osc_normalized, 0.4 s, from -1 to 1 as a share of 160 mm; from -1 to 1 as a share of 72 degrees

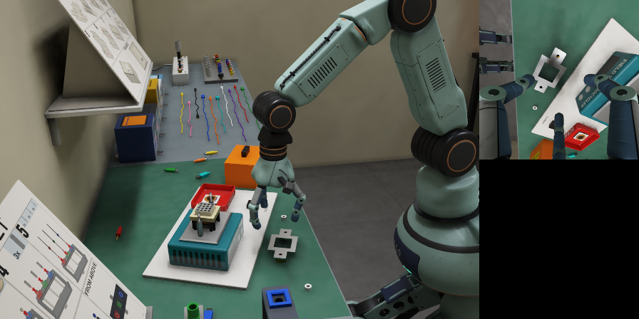R 405 74 899, 2 -1 -100, 95 -32 2, 88, tips 0 -52 147, 45 26 147, -45 26 147. Base. Camera 558 987 1469, -8 -90 -42, -99 11 -4

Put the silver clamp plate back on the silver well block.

[-0.134, 0.012, -0.192, 0.000, 0.000, 0.000, -0.24, 0.000, 0.000, 0.000, 0.000, 0.000, 0.000, 0.000, 0.000, 0.000, 0.000, 0.000, 0.000]
